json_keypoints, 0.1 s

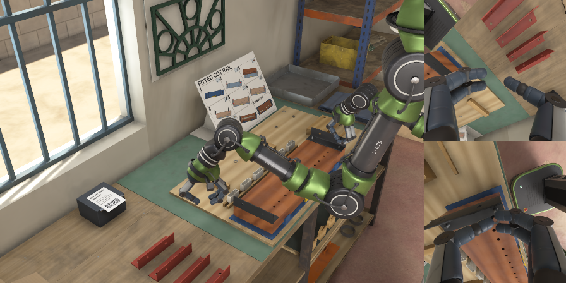R 382 -242 101, 0 0 -100, -97 26 0, 1, tips 0 -11 129, 12 8 130, -12 7 130. L 501 432 194, 0 0 -100, 67 74 0, 26, tips 0 22 129, 12 -21 130, -12 -21 130. Base. Camera -137 1187 1033, 53 -66 -54, -79 -62 -2
{"right": {"points": [381.8, -241.9, 221.3, 392.6, -245.0, 101.4, 372.1, -239.6, 101.2], "thumb": [0.0, -10.8, 129.3], "index": [11.5, 7.7, 130.3], "middle": [-11.5, 7.3, 130.0]}, "left": {"points": [500.9, 432.5, 314.2, 515.9, 449.4, 194.1, 485.1, 415.2, 194.3], "thumb": [0.0, 22.2, 129.2], "index": [11.5, -21.1, 130.2], "middle": [-11.5, -20.7, 130.4]}, "base": [0.0, 0.0, 0.000]}

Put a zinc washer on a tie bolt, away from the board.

{"right": {"points": [380.0, -244.5, 206.8, 390.1, -247.5, 86.9, 370.7, -242.3, 86.8], "thumb": [0.0, -6.7, 127.0], "index": [11.5, 5.1, 128.8], "middle": [-11.5, 4.7, 128.7]}, "left": {"points": [501.0, 432.5, 314.0, 516.2, 449.5, 194.0, 485.1, 415.1, 194.1], "thumb": [0.0, 22.4, 129.3], "index": [11.5, -21.3, 130.3], "middle": [-11.5, -21.0, 130.5]}}
